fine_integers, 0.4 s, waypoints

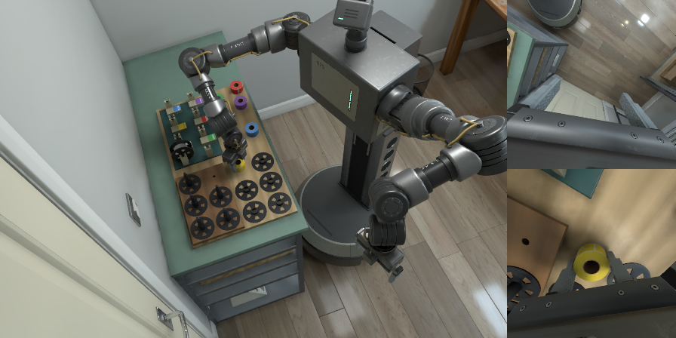R 445 -205 41, 1 0 -100, -94 -35 0, 55. L 438 490 366, 0 0 -100, 0 100 0, 110. Base. Camera 834 691 1500, -24 -48 -84, -79 60 -12
44501,-20465,4105,-25836,17836,-87,5494,43829,49036,36579,-3,-31414,6,11000,0,0,0

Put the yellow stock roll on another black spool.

53165,-15921,14569,-29220,11472,-165,5106,43829,49029,36591,-2,-31416,5,11000,-2,0,-1
